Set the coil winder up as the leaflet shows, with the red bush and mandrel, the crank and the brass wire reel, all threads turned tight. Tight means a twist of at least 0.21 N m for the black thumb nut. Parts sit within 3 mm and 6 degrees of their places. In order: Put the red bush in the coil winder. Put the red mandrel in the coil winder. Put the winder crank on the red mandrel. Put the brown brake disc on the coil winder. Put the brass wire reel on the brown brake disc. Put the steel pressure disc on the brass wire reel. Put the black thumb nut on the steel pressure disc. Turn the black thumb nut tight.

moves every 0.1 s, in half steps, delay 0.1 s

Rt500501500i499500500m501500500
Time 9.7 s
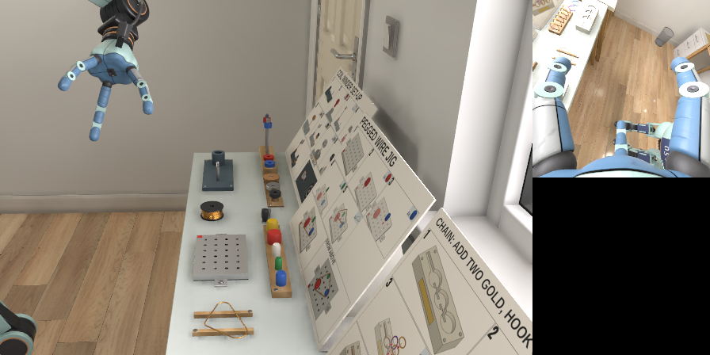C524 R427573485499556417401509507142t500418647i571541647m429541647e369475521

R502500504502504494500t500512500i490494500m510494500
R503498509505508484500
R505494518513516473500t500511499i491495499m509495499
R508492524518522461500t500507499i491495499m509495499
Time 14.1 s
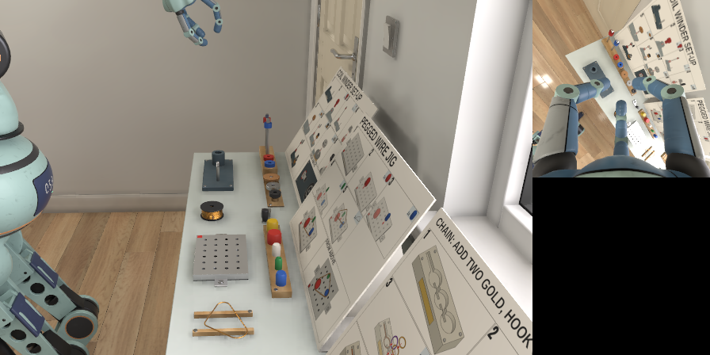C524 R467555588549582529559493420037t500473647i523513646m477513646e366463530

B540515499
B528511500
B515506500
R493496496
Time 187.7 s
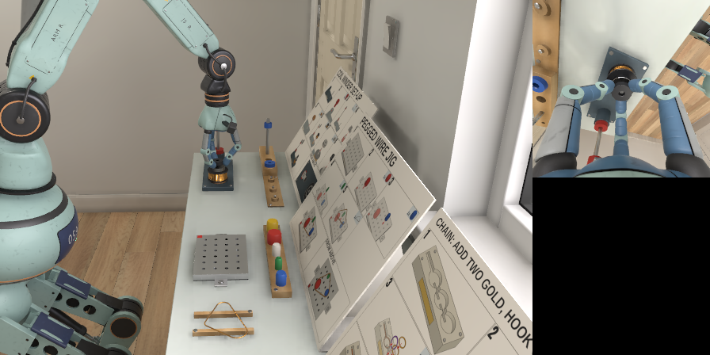C524 R470633577500600500401500513023t500480645i518510646m483509645e414510551

R500500500500608500500t500509496i487494493m510494495
R500500500500608500500t500510495i485493492m512493494
R500500500500610500500t500511495
R500500500499608502500
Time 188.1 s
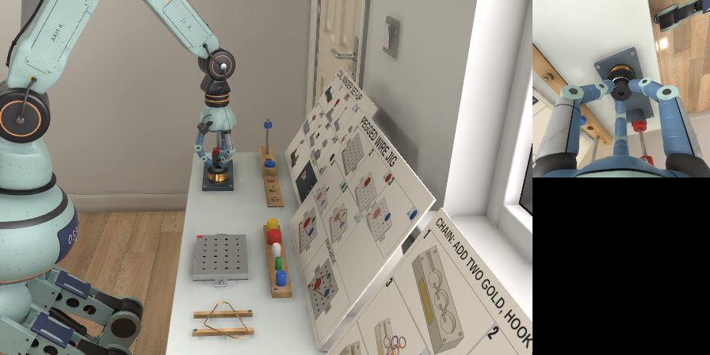C524 R470633576500600500440500580023t500481645i517510646m483509645e414510551

R500500500499610502500
R499500502500610500500
R497498501500610500500
R499498502500608500500
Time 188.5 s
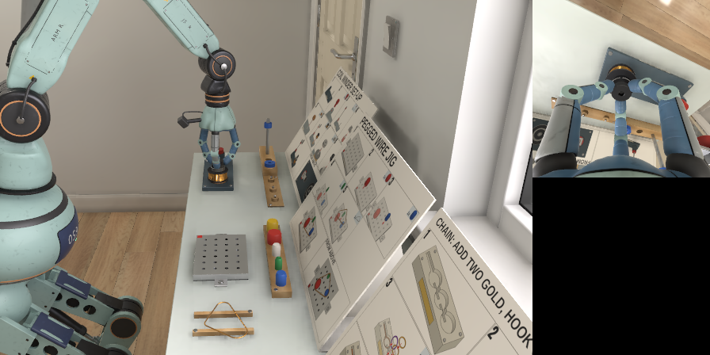C524 R470633576500600500518500598023t500480645i517510645m483509645e414510551

R499500502500608500500
R499500502500608500500
R499498502500610500500
R499498502500606500500
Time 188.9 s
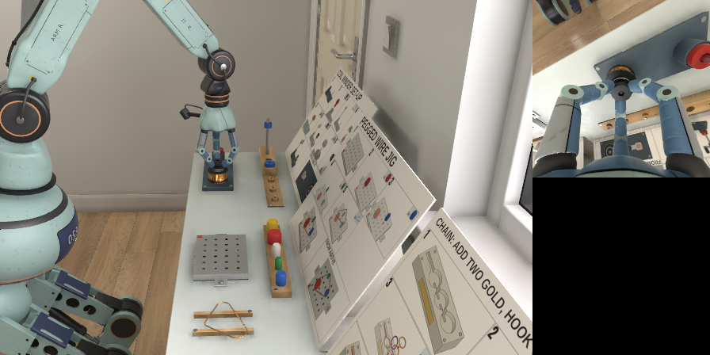C524 R470633576500600500583500555023t500481645i517510645m482509645e414510551

R499500502500600500500
R501500503500580500500t500508497i489494495m510496496
R501498503500548500500t500503499i496498499m504498499
R501498503500510500500t500499500i501500500m499500500
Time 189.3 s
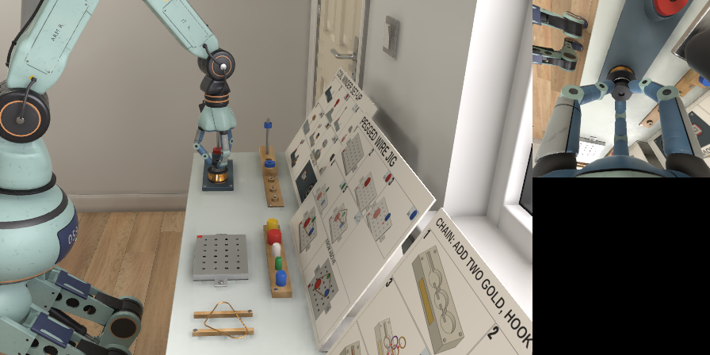C524 R470633576500600500600500492023t500481645i517511645m482509645e414510551

R501500503500468500500t500497500i503501500m498501500
R501500503500434500500
R500500500500410500500
R500500500502396501500
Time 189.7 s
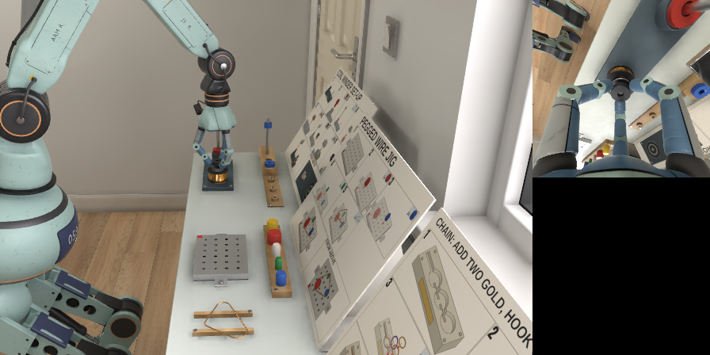C524 R470633577500600500597500522029t500478645i519512646m479510646e414510551

R500500500502394501500
R500500500500392500500
R500500500500392500500
R500500500500390500500t500499500i501501500m499501500
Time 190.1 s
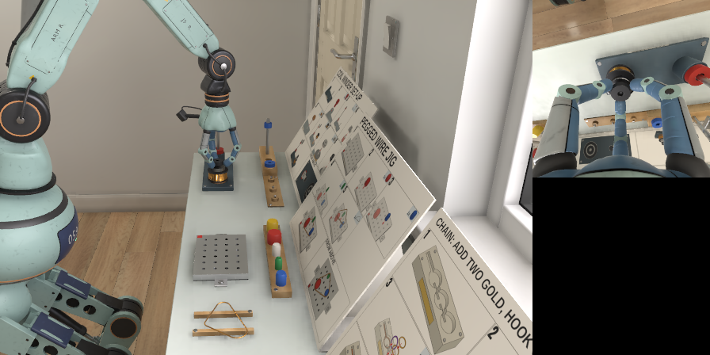C524 R470633577500600500551500586029t500477645i520512646m480510646e414510551

R500500500500394500500
R500500500500392500500m499501500
R500500500500392500500t500499501i501500501m499501501
R500500500500392500500t500498501i501500501m499502501
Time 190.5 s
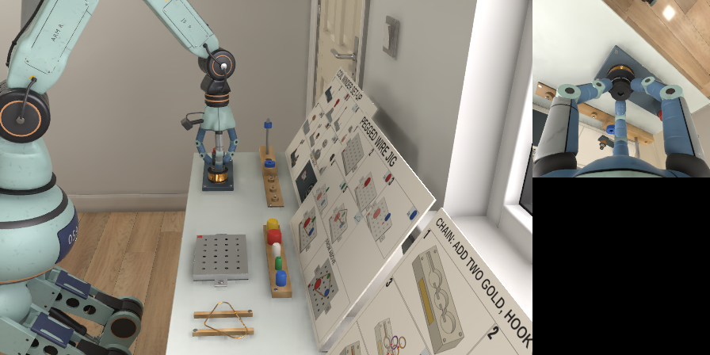C524 R470633577500600500473500596031t500476646i521513646m479511646e414510551

R500500500500392500500i501500501
R500500500500390500500i501500500
R500500500500390500500
R500500500502392501500t500506500i495497500m505497500
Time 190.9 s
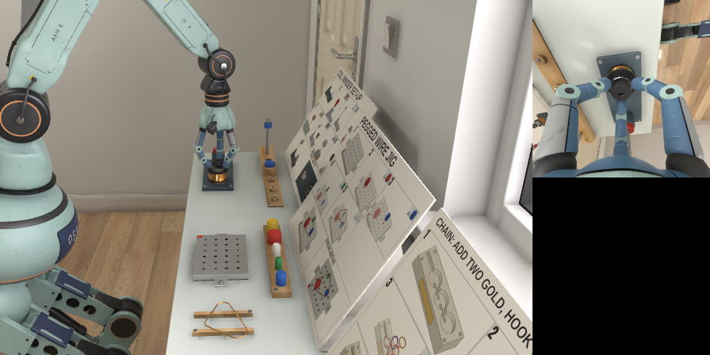C524 R470633577500600499411500546034t500475646i522513647m478513647e414510551

R500500500502404501500t500503500i498499499m502499499
R500500500500420500500t500505498i493496497m508496497
R500500500500452500500t500505500i496498500m504497500
Rt500504501i501500501m503498501
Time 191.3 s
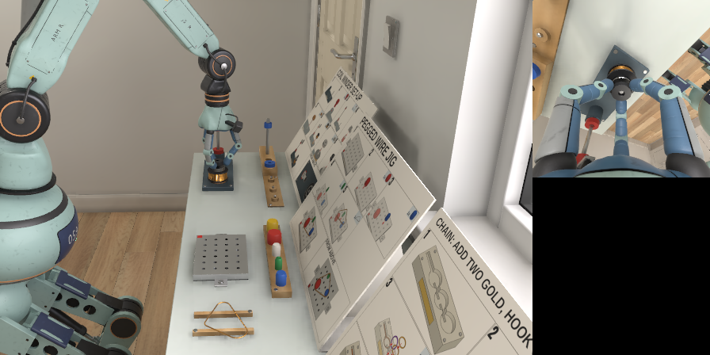C524 R470633577500600500402499483026t500479646i519512646m482510645e414510551

Rt500502499i497497499m502499499
Rt500506496i490493494m509495494
R500502500500506500500t500511494i484489491m515492491
R500500500501534498500t500507497i490493495m509495496
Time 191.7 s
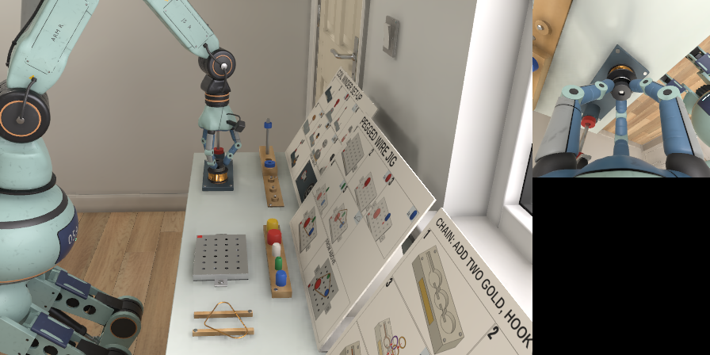C524 R470633576499600500402499480024t500480646i518512646m483510645e414510551

R500500500500566500500i492493495
R500500500500590500500
R500500500498602499500t500508496i490494495m508494495
R500500500500608500500t500509496i488493494m510493494
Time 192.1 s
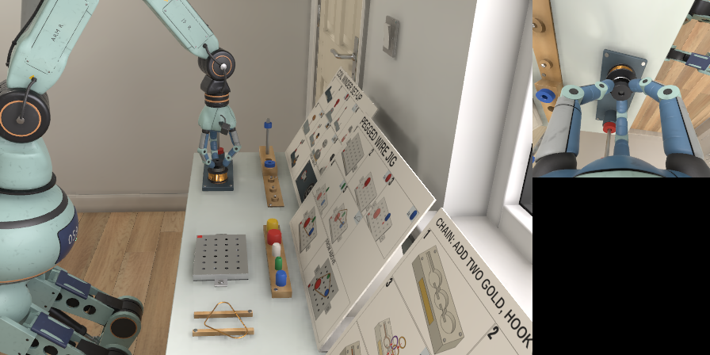C524 R470633577500600500405500532023t500480646i518510645m484510645e414510551

R500500500500608500500t500510495i486493493m511492493
R501498498499608502500t500511495i486492493m511492494
R500498500499610502500
R498500499500608500500i486492493m511491494
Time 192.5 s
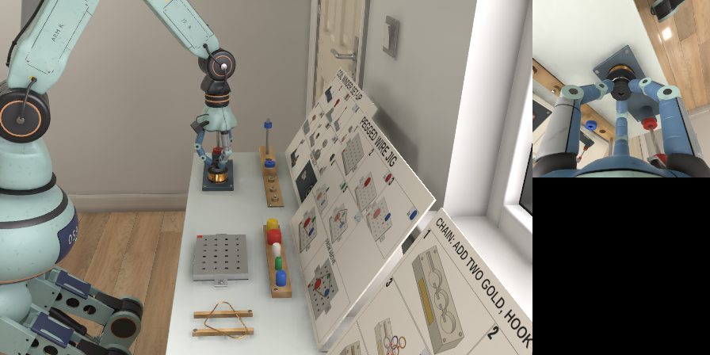C524 R470634577500600500458500591023t500480646i518510645m485510645e414510551

R498500499500610500500
R498498499500608500500
R500500500500608500500
R499500502500608500500
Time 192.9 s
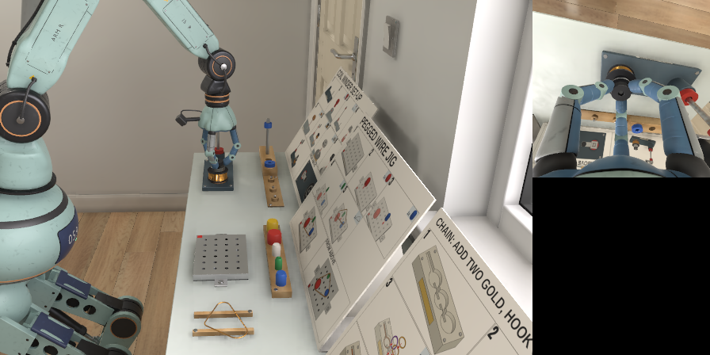C524 R470634576500600500537500593023t500480646i517511645m484510645e414510551

R499498502500610500500
R499498502500610500500
R499500502500608500500
R499500502500596500500
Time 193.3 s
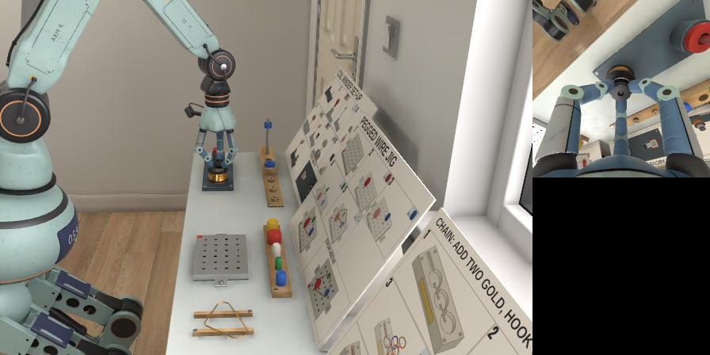C524 R470634576500600500593500537023t500480646i516511645m483509645e414510551

R499498502500582500500t500508497i491494496m510494495
R499498502500548500500t500503499i497498499m503498499
R499500502500510500500t500499500i501500500m499500500
R499500502500468500500t500497500i503501500m497501500
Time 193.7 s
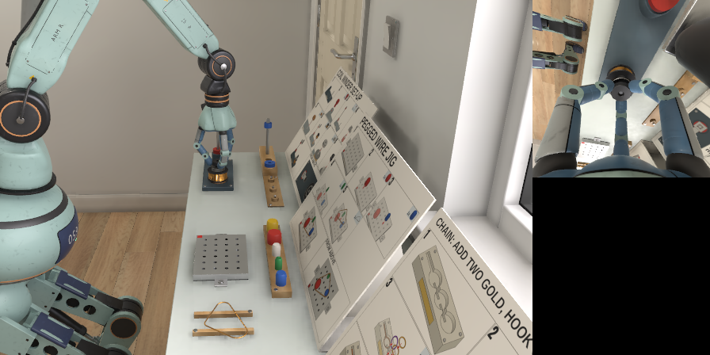C524 R470634576500600500599500490024t500480646i517511646m483510646e414510551

R499500502502434501500t500497500
R500500500502410501500
R500500500500396500500
R500500500500394500500
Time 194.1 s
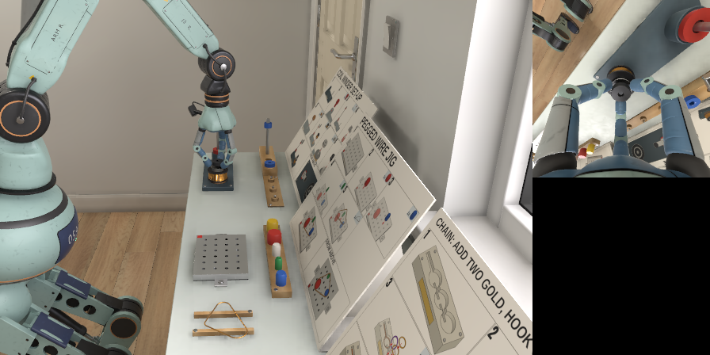C524 R470634576500600500592500540030t500477646i520512646m480511646e414510551

R500500500500390500500
R500500500500392500500m500501500
R500500500500390500500t500499500i501501500m499501500
R500500500500392500500t500498501i502501501m498502501
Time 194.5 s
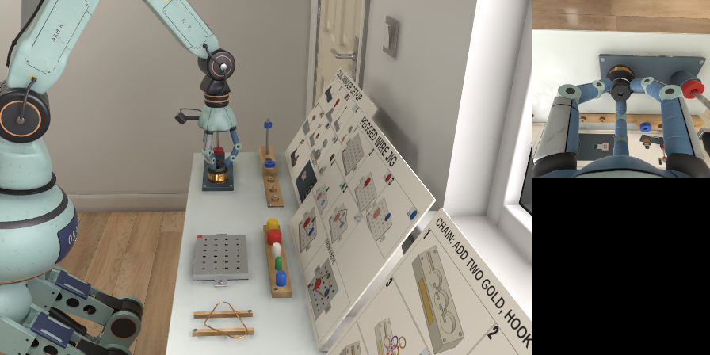C524 R470634576500600500533500594030t500476646i520512646m480511646e414510551

R500500500500392500500
R500500500500390500500
R500500500500392500500i501500500
R500500500500392500500m499500500
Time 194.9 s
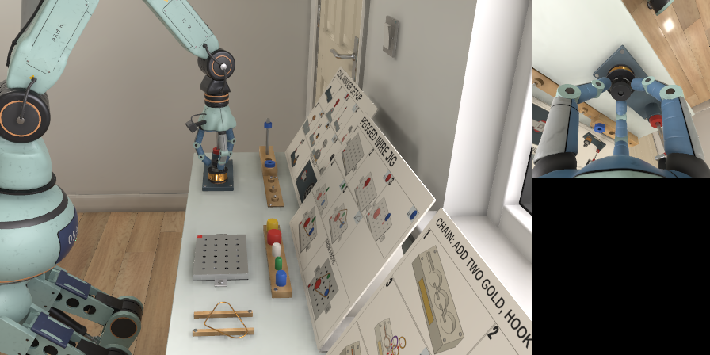C524 R470634576500600500454500589034t500474647i521513646m478513647e414510551

R500500500500392500500i501500500
R500500500500394500500
R500500500500392500500t500507500i495497500m505497500
R500500500500404500500t500504499i498499499m502499499
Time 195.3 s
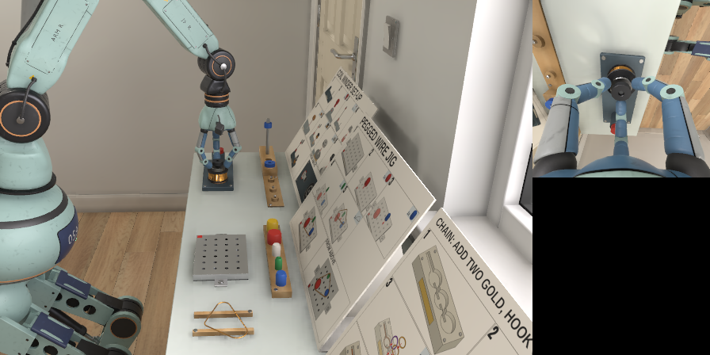C524 R470634576500600500404500528035t500475647i522513646m478513647e414510551

R500500500500420500500t500506497i493496497m508496497
R500500500500450500500t500501500i500500501m504498500
Rt500499500i502501501m502499501
Rt500502500i498498500m501500500
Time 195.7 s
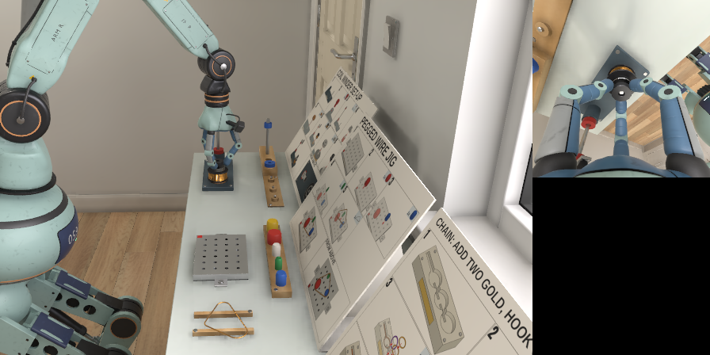C524 R470634576500600499402500480026t500478646i519511646m482510646e414510552

Rt500507497i491495496m507496496
R500500500500506500500
R500500500500530500500t500509496i489494495m510494495
R500500500500558500500t500511495i487492493m513493493
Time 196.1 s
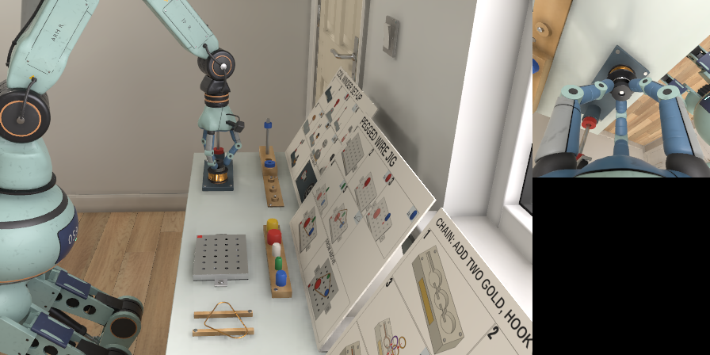C524 R470634577500600499401500484024t500479646i518510646m483510645e414510552

R500500500500580500500t500513494i484491491m515491491
R500498500500590500500
R500498500500596500500t500514494i483492491m515490491
R500498500500598500500t500516492i480491489m518488489
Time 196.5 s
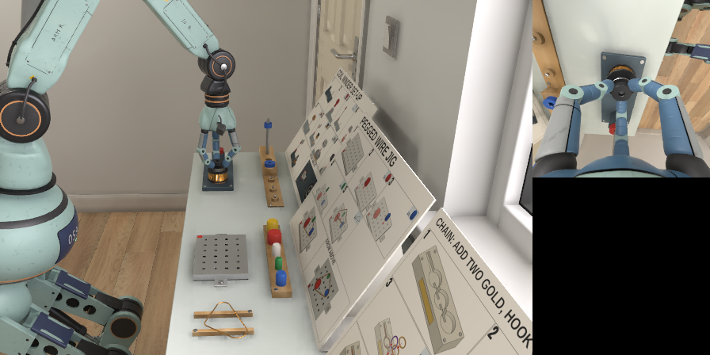C524 R470634576500600500409500542023t500480646i518509645m484510645e414510552

R500498500500598500500t500518491i478490487m520487487
R500498500500598500500t500519490i477489486m521486486
R499498502500598500500
R499498502500594500500
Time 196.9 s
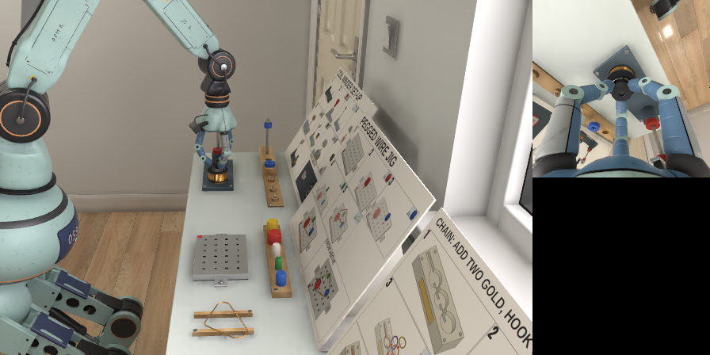C524 R470634576500600500461500592022t500481645i518509645m484510645e414510551

R499498502500588500500
R499498502500576500500
R499498502500562500500
R499498502500554500500
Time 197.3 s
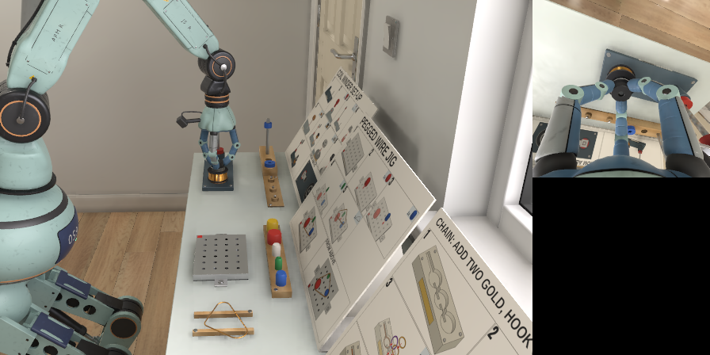C524 R470634576500600500521500598022t500480645i518508645m484510645e414510551

R499498502500550500500i477491487m521485485
R499498502500550500500
R499498502500548500500
R499498502500548500500
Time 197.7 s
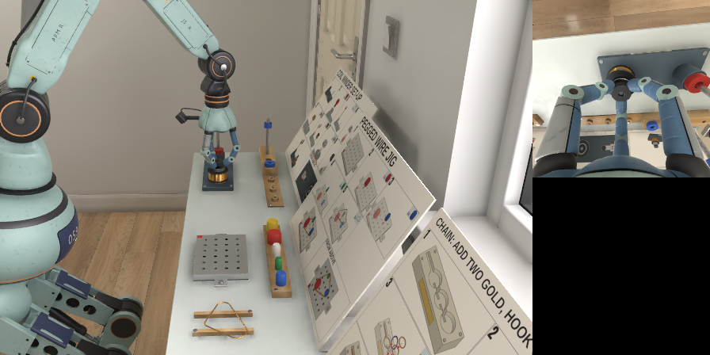C524 R470634576500600500556500583022t500481645i517508645m484510645e414510552

R499498502500548500500
R499498502500550500500
R499498502501550498500
R499498502501548498500i476493487m520483485
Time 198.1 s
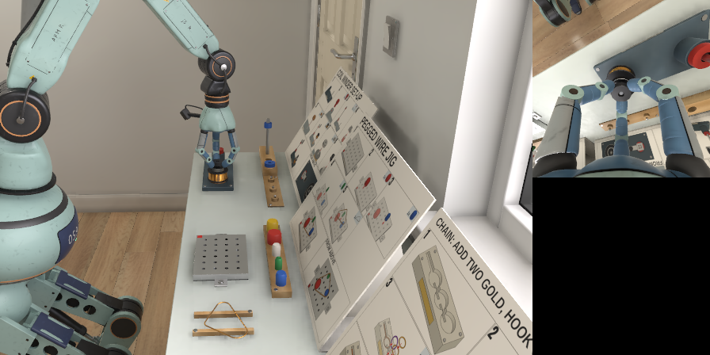C524 R470634576500600500582500557022t500481645i518508645m484510645e414510552

R499498502502534501500
R501498503502524501500
R501498503500518500500i475495487m519480485
R501498503500516500500
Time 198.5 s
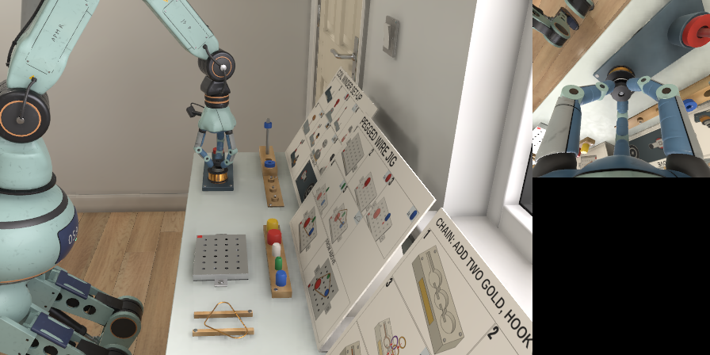C524 R470634576500600500593500537022t500481645i518507645m485511645e414510551

R501498503500516500500i474496488
R499498502500518500500
R499498502500518500500i474497488m518479485
R502498501500516500500
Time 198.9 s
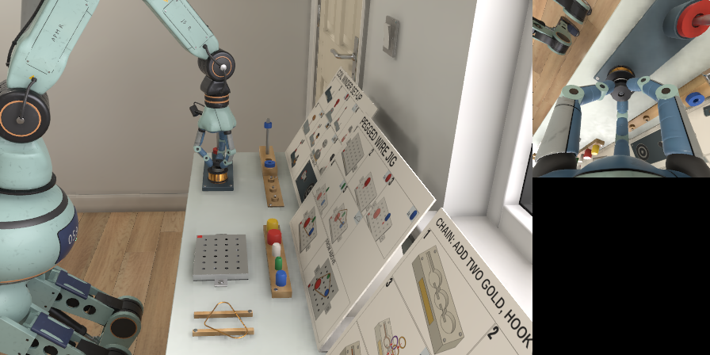C524 R470634576500600500597500525022t500481645i518507645m485511645e414510551

R502498501500516500500
R500500500500498500500i474498487m518479484
hold
hold
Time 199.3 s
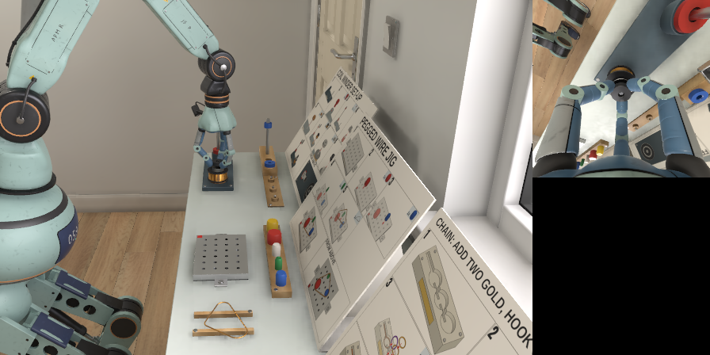C524 R470634576500600500597500523022t500481645i518508645m484510645e414510551

hold
Ri474499487m519478484
Rt500514493i479497490m518484487
Rt500506498i492499497m506493496
Rt500499500i501500500m499500500
Rt500497500i502502500m497501500
Ri502502500
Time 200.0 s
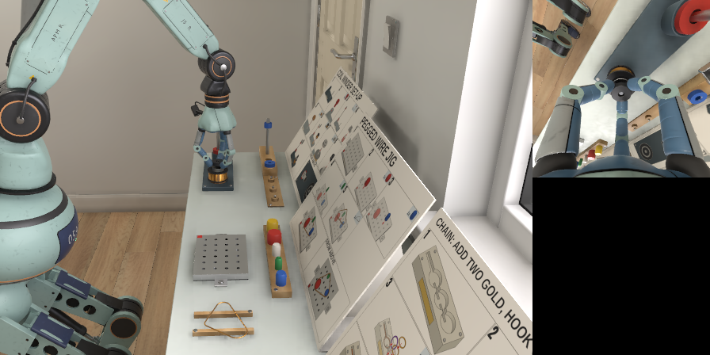C524 R470634576500600500597500523025t500480646i519508646m483512645e414510551

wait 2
Ri501501500
Rt500498501i501502501m498501501
Rt500497501i501503501m497501501
Rt500497501
R500498500t500494501i504504501m494502501
R500484500t500483500i515509500m485508500
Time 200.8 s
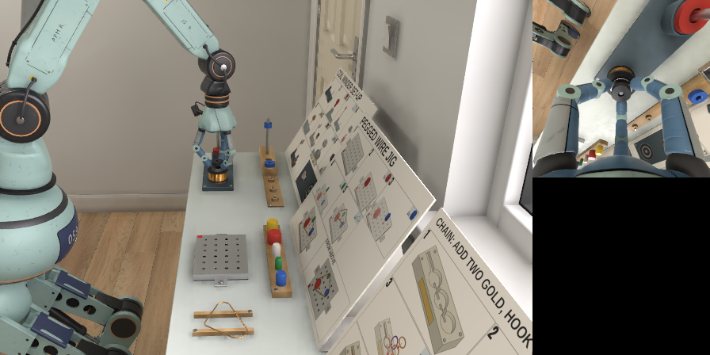C524 R470634576500600500598500522033t500476646i521512646m479513646e414510551

R500464500t500480500i517510500m483510500
R500442500504500491500m486508500
R500424500509500482500
R502406501514500475500
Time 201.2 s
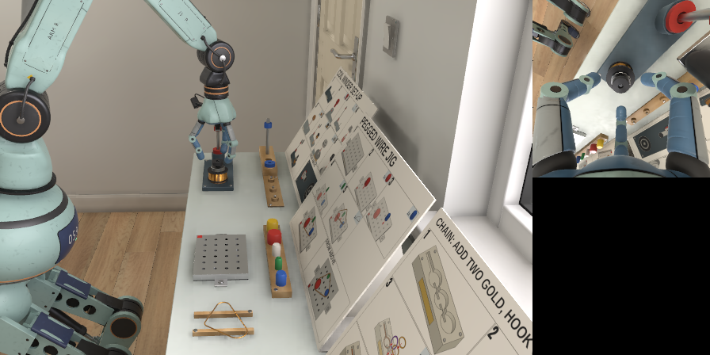C524 R471627576503600501597497522069t500457646i536521647m464521646e409507549

R508392503518500471500
R511390502520500470500
R511392502518500469500
R508404503515500467500
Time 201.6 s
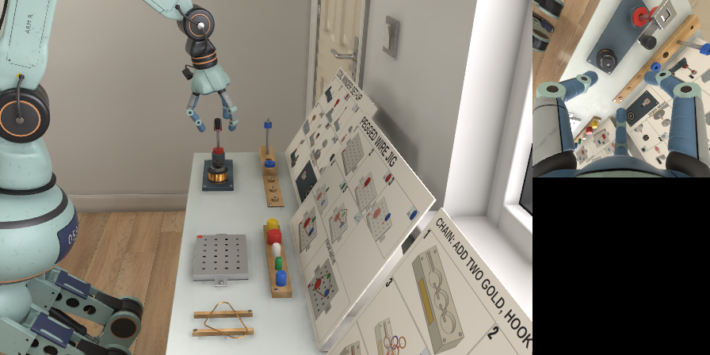C524 R472605577523596513595475520074t500454646i539522647m461523646e389499541

R505422503512502467500
R503442502512502470500
R502460501511500472500
R503480499506500483500
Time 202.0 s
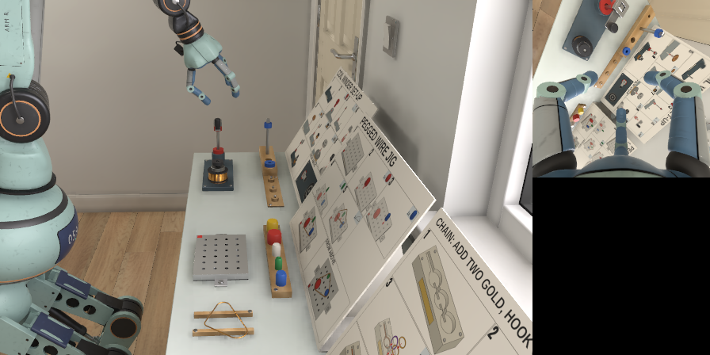C524 R474587578545586522586451516074t500454646i539523647m461523646e372496535

hold
R502500501501500498500
hold
hold
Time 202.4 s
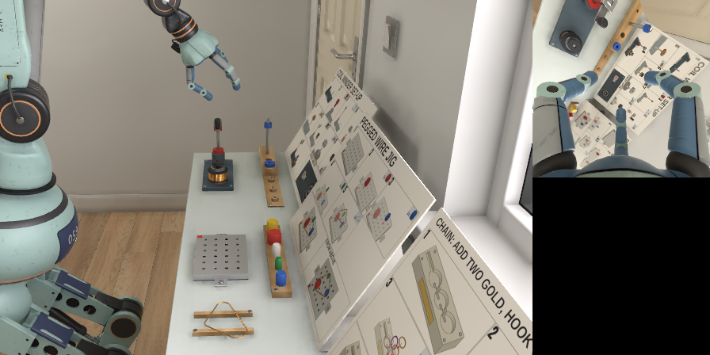C524 R475584578552582524581444514074t500454646i539523647m461523646e369496533

hold
R500500500
hold
hold
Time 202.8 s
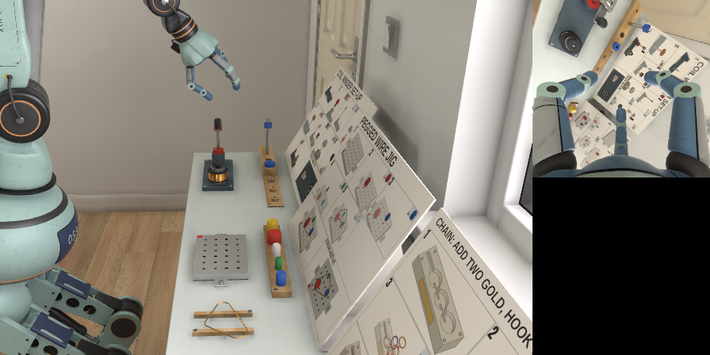C524 R475584578552582525581444514074t500454646i539523647m461523646e369496533

hold
hold
hold
hold
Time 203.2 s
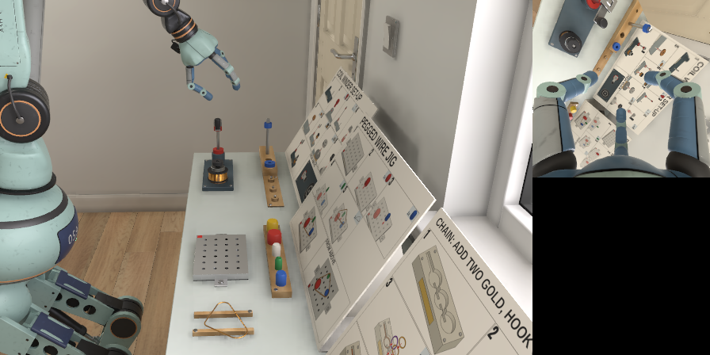C524 R475584578552582525581444514074t500454646i539523647m461523646e369496533

done
